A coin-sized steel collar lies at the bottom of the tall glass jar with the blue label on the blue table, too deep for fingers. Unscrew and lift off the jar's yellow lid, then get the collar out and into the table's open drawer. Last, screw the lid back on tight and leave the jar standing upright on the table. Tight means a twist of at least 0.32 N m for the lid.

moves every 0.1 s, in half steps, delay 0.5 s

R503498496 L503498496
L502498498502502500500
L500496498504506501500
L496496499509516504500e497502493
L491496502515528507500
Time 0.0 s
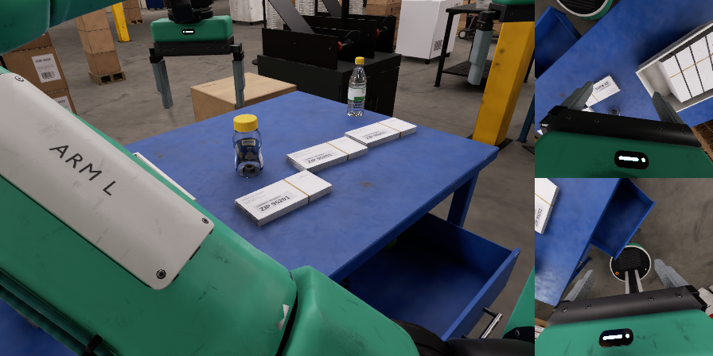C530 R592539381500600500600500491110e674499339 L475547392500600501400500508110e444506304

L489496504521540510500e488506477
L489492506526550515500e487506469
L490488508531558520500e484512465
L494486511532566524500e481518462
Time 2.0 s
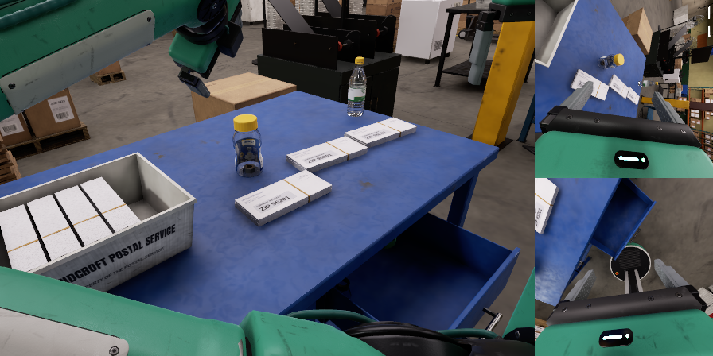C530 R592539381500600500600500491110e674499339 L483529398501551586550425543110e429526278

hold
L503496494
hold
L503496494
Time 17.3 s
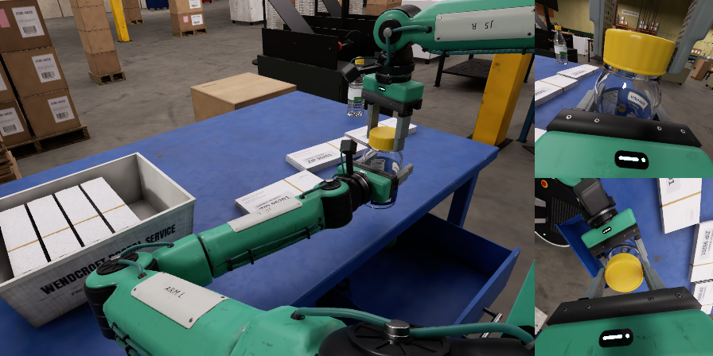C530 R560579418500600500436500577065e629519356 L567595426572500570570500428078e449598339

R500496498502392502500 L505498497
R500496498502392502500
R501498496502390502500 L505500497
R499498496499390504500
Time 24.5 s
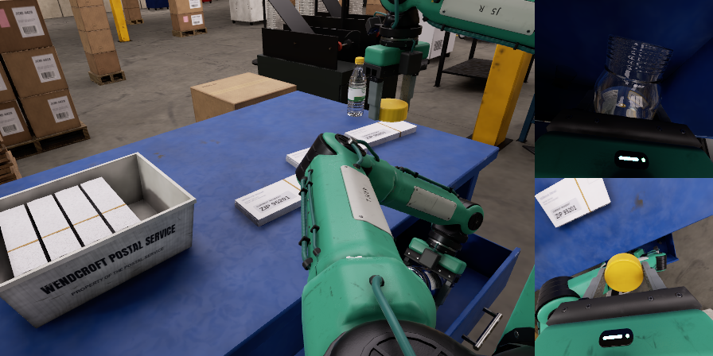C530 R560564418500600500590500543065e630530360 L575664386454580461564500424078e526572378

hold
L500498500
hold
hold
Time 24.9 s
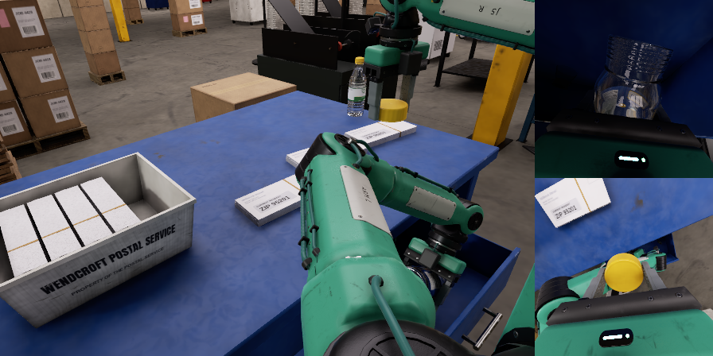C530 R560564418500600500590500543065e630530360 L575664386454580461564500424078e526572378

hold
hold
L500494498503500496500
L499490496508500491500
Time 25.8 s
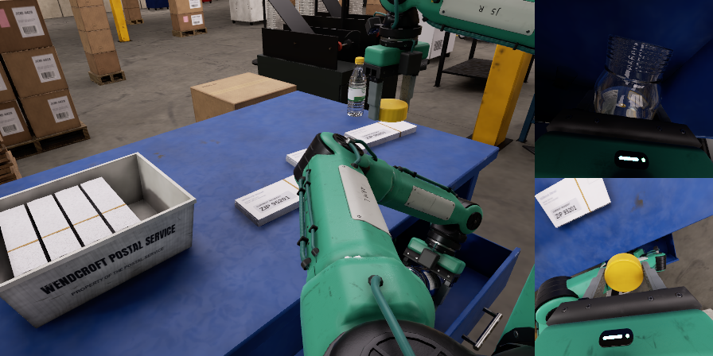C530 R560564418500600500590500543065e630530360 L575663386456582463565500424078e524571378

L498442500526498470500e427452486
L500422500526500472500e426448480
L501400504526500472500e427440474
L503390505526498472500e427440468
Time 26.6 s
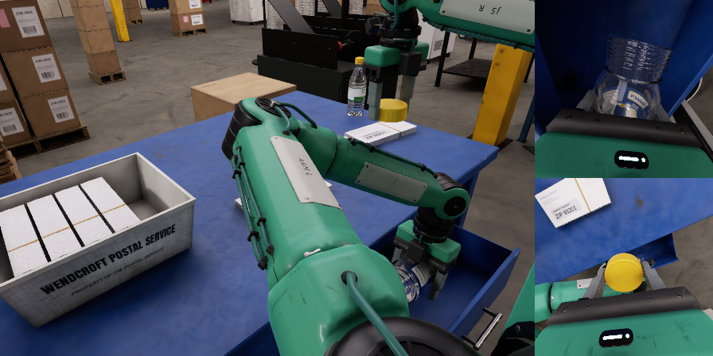C530 R560565418500600500590500543065e631530361 L574644386494600496565501424078e493552373

L501454529527498473500
L500464531526498470500
L498464532526500470500
L498464532528500471500
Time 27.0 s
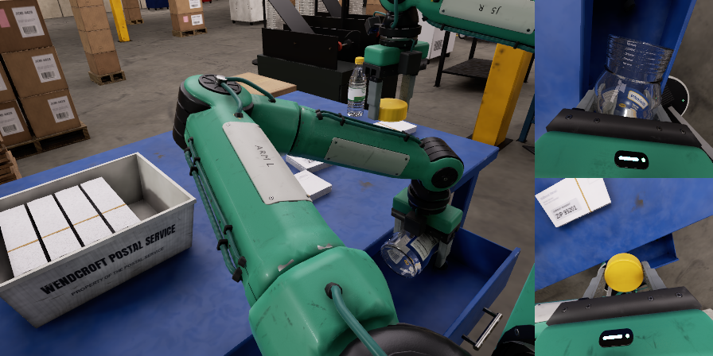C530 R560564418500600500590500543065e631529361 L574624389515598514566501425078e478542366

L498464530527498473500
L498466532526498472500
L498468534526500470500
L495472536528500471500
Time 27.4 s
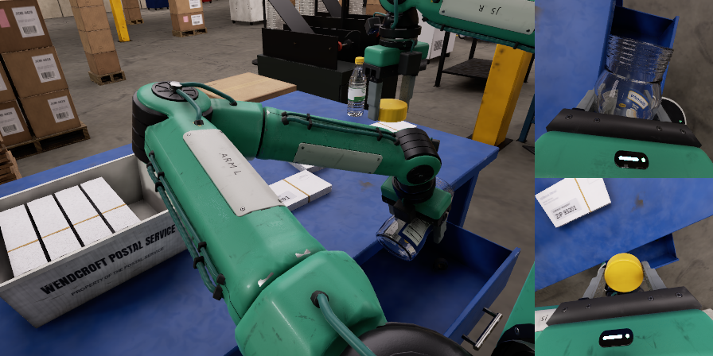C530 R560564418500600500590500543065e631529361 L573616396535588533567501425078e466545359

L493474535528498471500
L493476537528498471500
L493476539528498471500
L493478539526498470500
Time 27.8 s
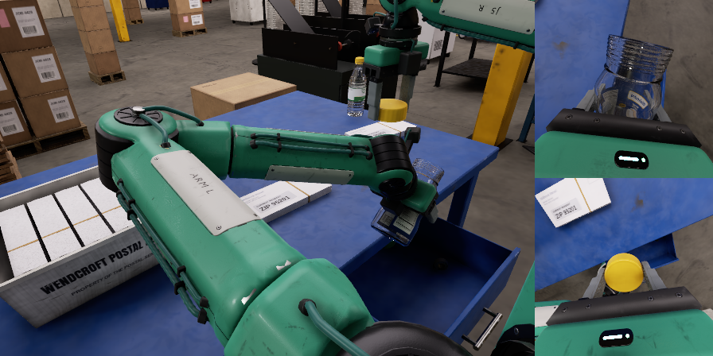C530 R560564418500600500590500543065e631529361 L573609403552570549568501426078e456552353

L493478539526500470500
L493476537528500471500
L491476537527498473500
L492478533526498472500
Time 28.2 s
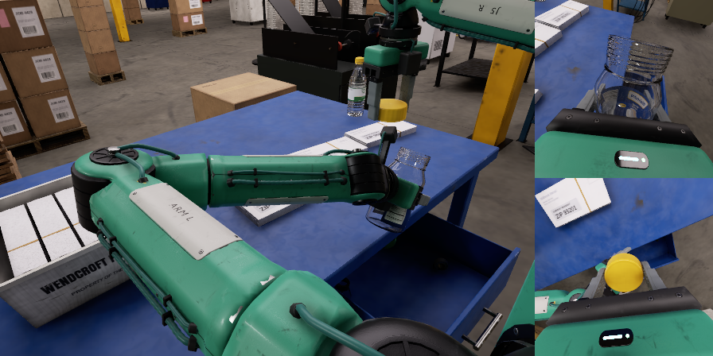C530 R560564418500600500590500543065e631529361 L571604412564546561569501427078e449564348

L493478529523498476500
L494484521517498483500
L496488511510498488500
L499492504505500493500
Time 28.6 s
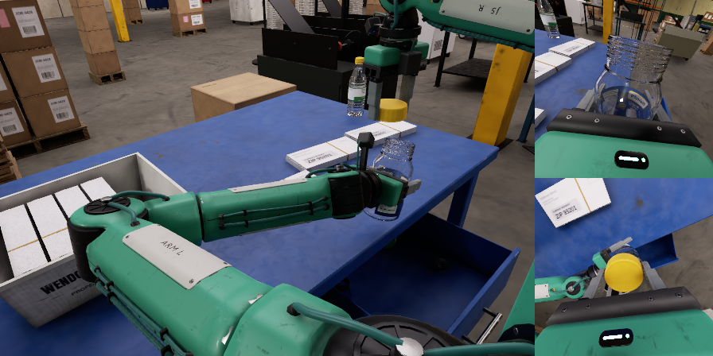C530 R560564418500600500590500543065e631529361 L569600421571520568569501428078e447582343

hold
hold
hold
L503498496
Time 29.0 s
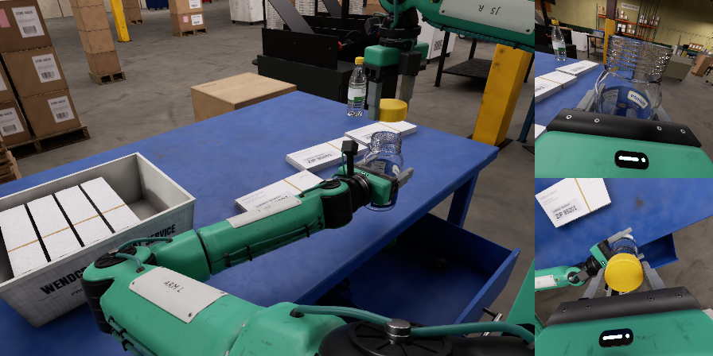C530 R560564418500600500590500543065e631529361 L567597426572501570570500428078e449598338

hold
hold
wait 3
L505496497
hold
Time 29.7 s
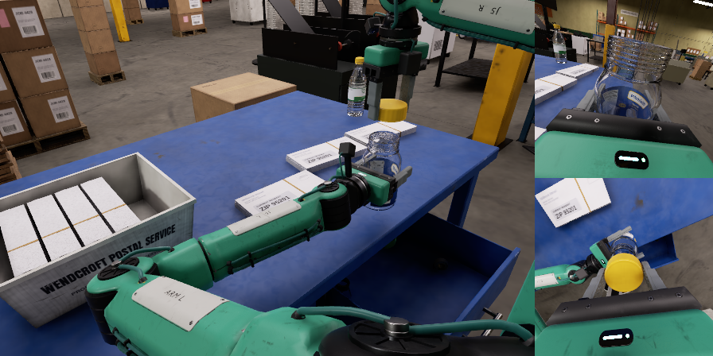C530 R560564418500600500590500543065e631529361 L567597426572500570570500428078e449600338

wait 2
R501508496
R501520496
R501534496
R499544496
R499542496
R501530496
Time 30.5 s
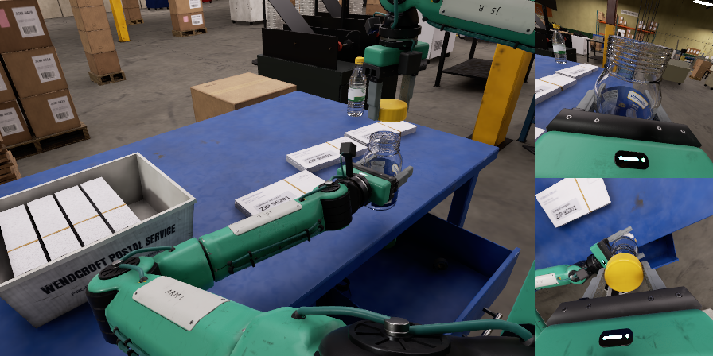C530 R560565418500600500590500543065e631530361 L567597426572500570570500428078e449600338

R503518494
R503510494
R503508496
R501506496 L502490498500500500500
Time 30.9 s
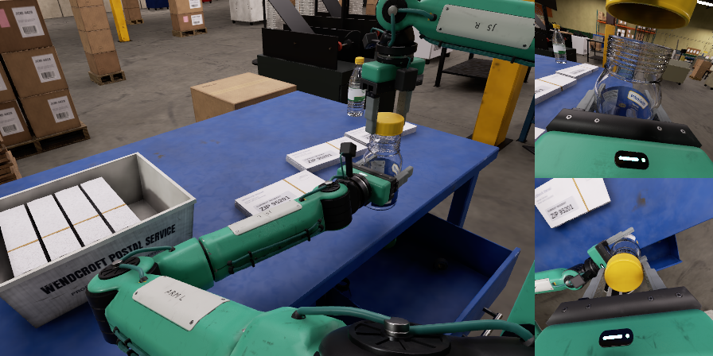C530 R559574418500600500590500543065e633534363 L567597426572500570570500428078e449600338

hold
hold
R501500494 L502492498
R501496494
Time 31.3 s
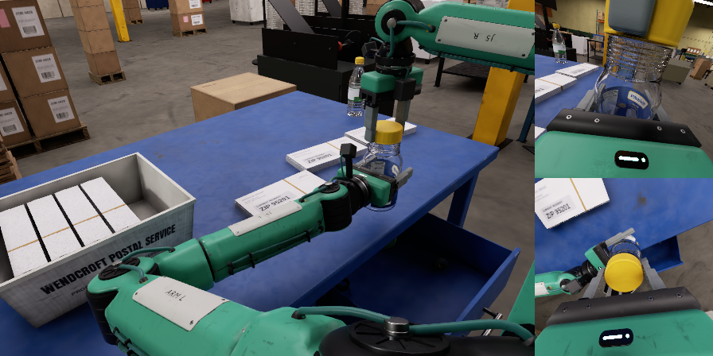C530 R559576418501600501590499543065e633535363 L567597426572500570570500428078e449600338

R503492496
R503490496
hold
hold
hold
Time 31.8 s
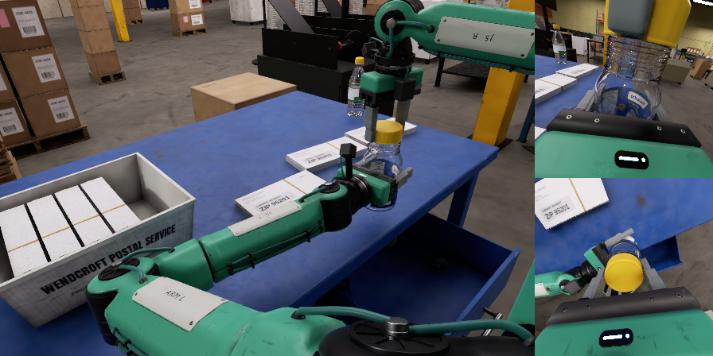C530 R559575418501600501590499543065e633534363 L567597426572500570570501428078e449600338

hold
hold
hold
R505498497
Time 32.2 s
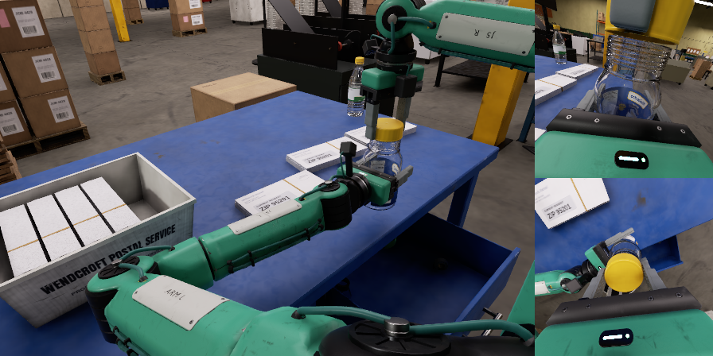C530 R559574418500600500590500543065e633534363 L567597426572500570570500428078e449599338

R505504497
R504510499
R502510498
R503508496
R501506494
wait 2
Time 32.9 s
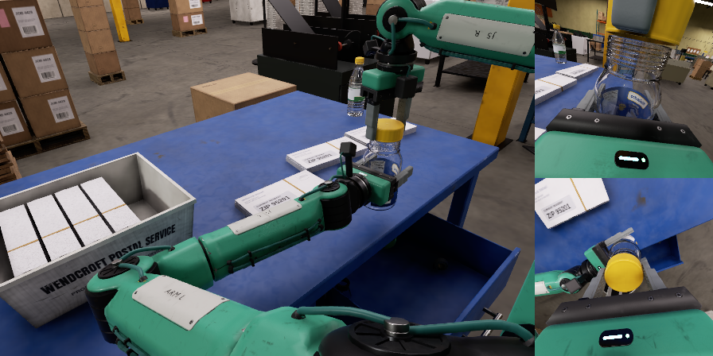C530 R560575418500600500590500543065e634535363 L567597426572500570570500428078e449599338

R503500496
R505492497
R505490497
R505490497
hold
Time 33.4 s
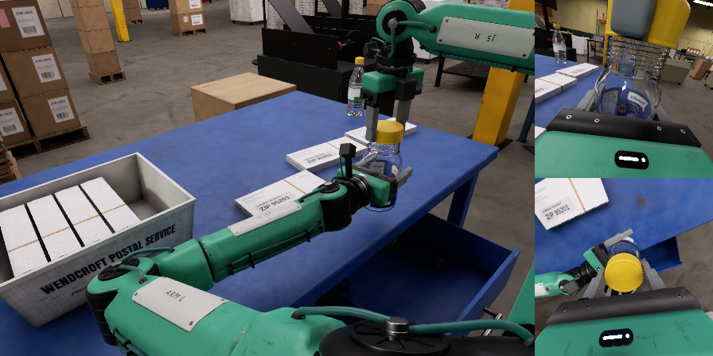C530 R560576418500600501590499543065e634535363 L567597426572500570570500428078e449600338

R503498496
hold
hold
hold
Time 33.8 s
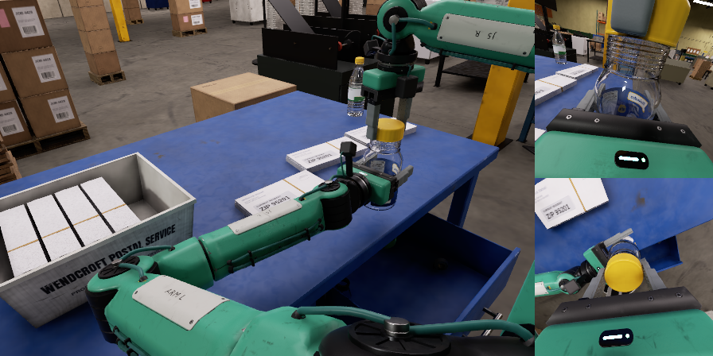C530 R560575418500600500590500543065e634534363 L567596426572500570570500428078e449599338

hold
hold
R500498498
R500498500
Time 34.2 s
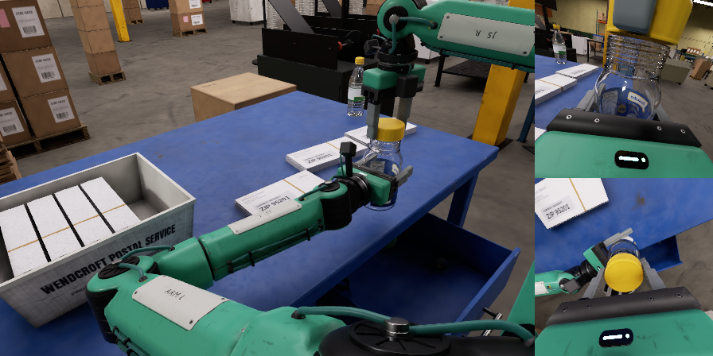C530 R560575418500600500590500543065e634534363 L567597426572500570570500428078e449599338

hold
hold
R503498496
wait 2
R503502496
R503506496
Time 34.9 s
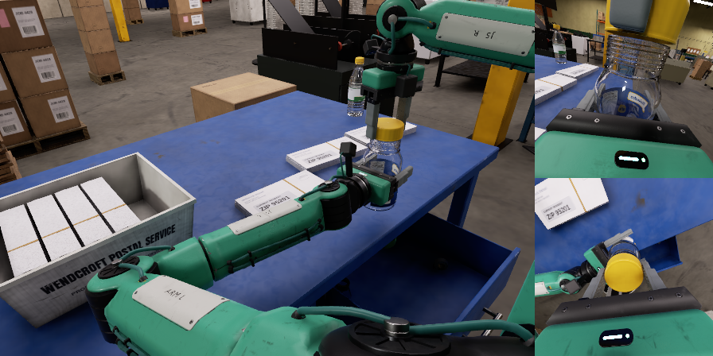C530 R560575419500600500590500543065e633534363 L567597426572500570570500428078e449599338

R503506496
R503504496
R503502496
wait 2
R503506496
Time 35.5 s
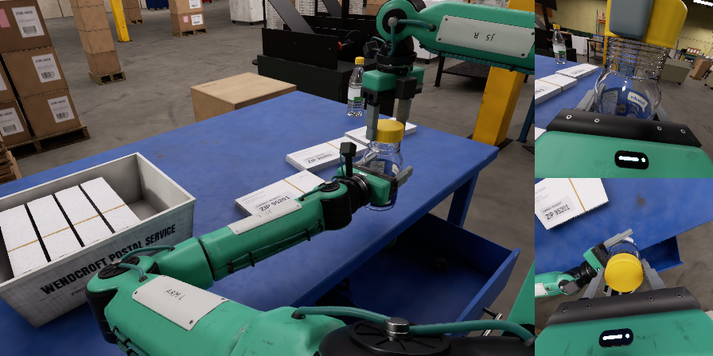C530 R560576419500600500590500543065e634535363 L567597426572500570570500428078e449599338

R503514496
R503518496
R503516496500504500500
R502508498500520500500
R502502498500542500500
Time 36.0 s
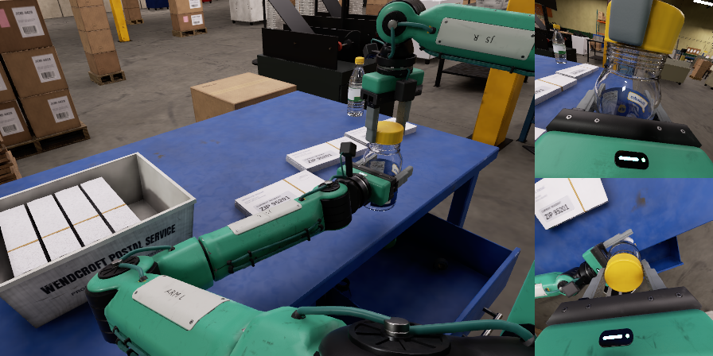C530 R560577419500600500590500543065e634536363 L567597426572500570570500428078e449599338

R503500496500572500500e494492497
R503500496500596500500
R503500496500608500500
R501500496500612500500
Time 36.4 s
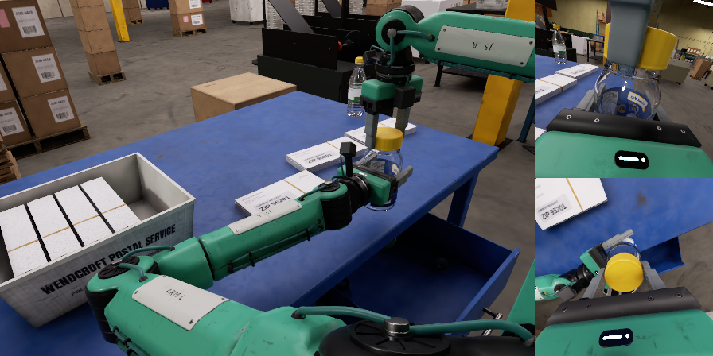C530 R560580419500600500591500541065e635537364 L567597426572500570570500428078e449600338

R500500498500612500500
R501500496500610500500
R501500496500612502500
R501500496500612502500e491490496
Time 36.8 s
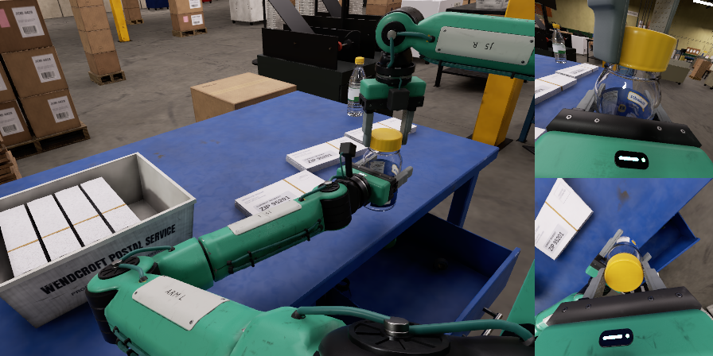C530 R560580419500600500599500486065e635535363 L567597426572500570570500428078e449600338

R500500498500612502500
R498498498500610502500
R498498498500610500500
R500498498502612500500
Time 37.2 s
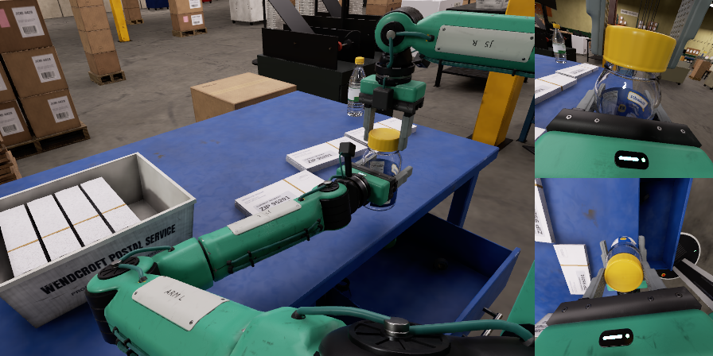C530 R560580419501600500558500418065e634533362 L567597426572500570570500428078e449600338

R500500498502612500500
R500500498502612502500e491486494
R500498500502612500500
R500498500502610500500
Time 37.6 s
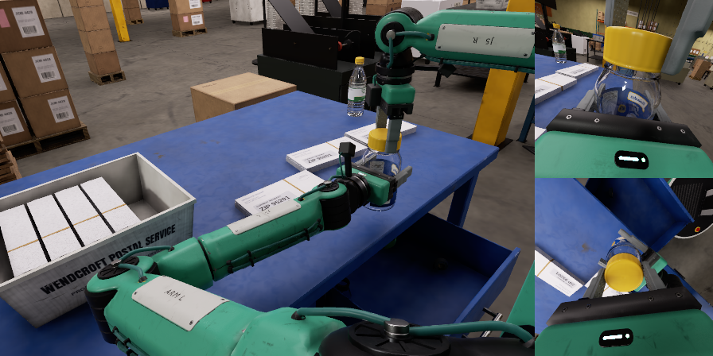C530 R560581419501600499481499402065e633530361 L567597426572500570570500428078e449599338

R500498500502610500500
R500498500502612500500
R502498500502612500500
R502498500504612499500
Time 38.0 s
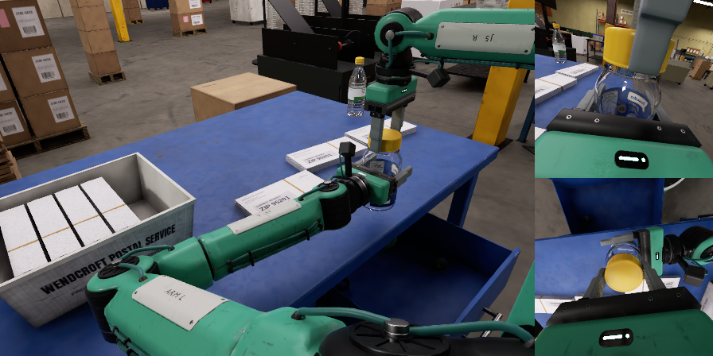C530 R560581418500600499415500447065e632526360 L567597426572500570570500428078e449599338

R502498500504612499500e486482489
R502498500502606498500
R502498500502584498500
R502498500504558499500
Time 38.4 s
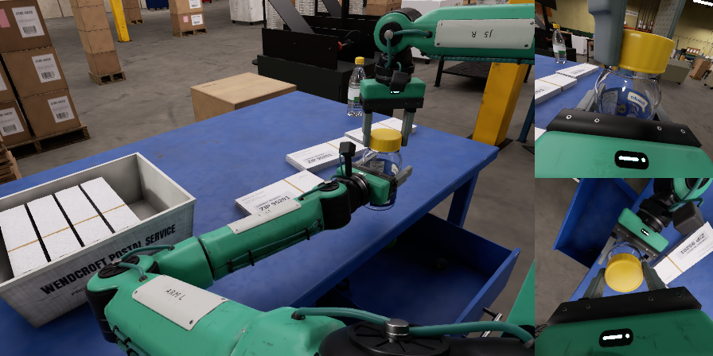C530 R560581418500600498403500525065e631524358 L567597426572500570570500428078e449599338

R502498500504532501500
hold
hold
R504498501502506500535
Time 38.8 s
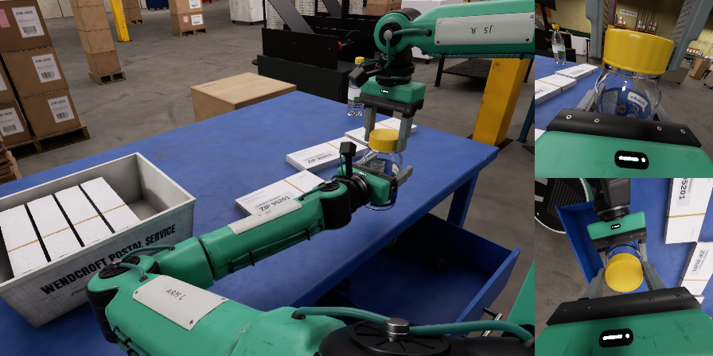C530 R560581418500600498447501585065e629520356 L567597426573500569569500427078e449599338

hold
hold
hold
R503494496
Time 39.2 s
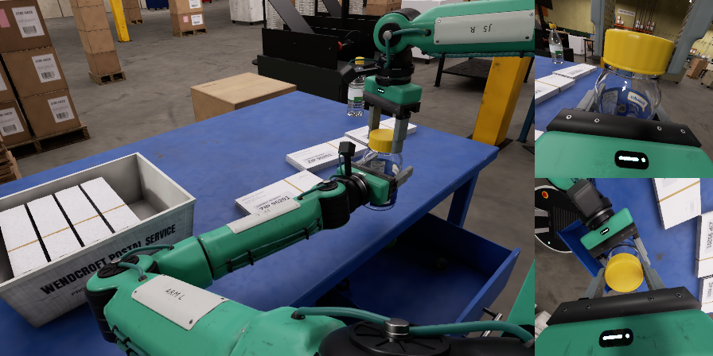C530 R560581418500600499462501593065e629519356 L567597426573500568568500427078e449599338

R503482496
R503466494 L500498498
R510446488 L491496504500494500500
R524430478502500500504 L477496514500488500500
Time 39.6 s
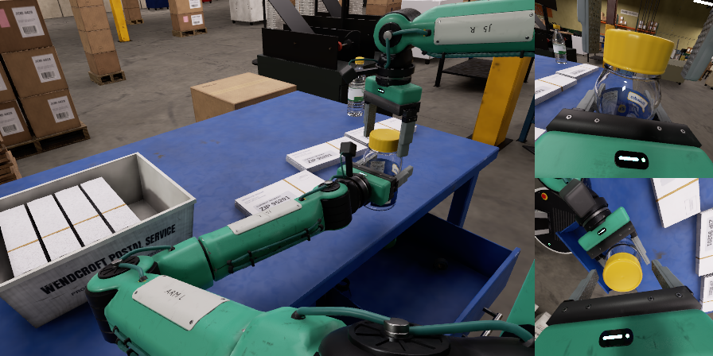C530 R560581419500600499464500593100e629519356 L567597426572500570570500428078e449599338

R544426461 L458496529500478502500
R561432444500500500508 L439496544500468502500
R573444434e578440464 L429496552500462500500
R578454431498500500510 L425498553500460500500
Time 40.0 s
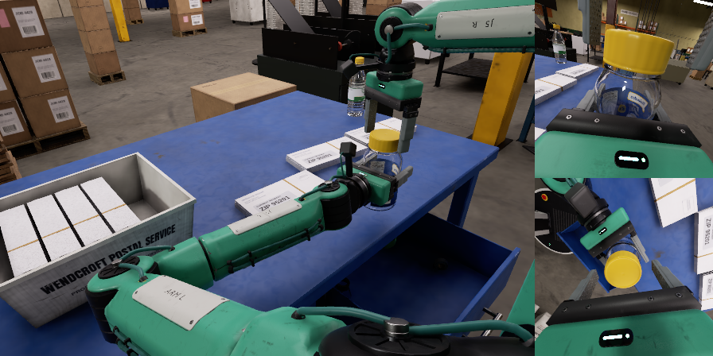C530 R560576418500600500465500594100e629516354 L567597426571500570570500429078e449600338

R576460431 L421496552500460500500
R571466436 L419496554500460500500
R556474449 L421496552500460500500
R539484465 L421496552500460502500
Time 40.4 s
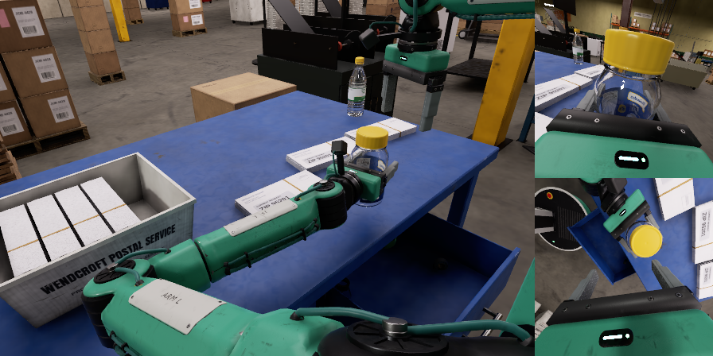C530 R570562410500600501465499594100e644504348 L556597434557500582582500443078e448601336

R518492481 L421496552500460502500
L419496550502460500500
L420496548502458500500
L422494549500458500500
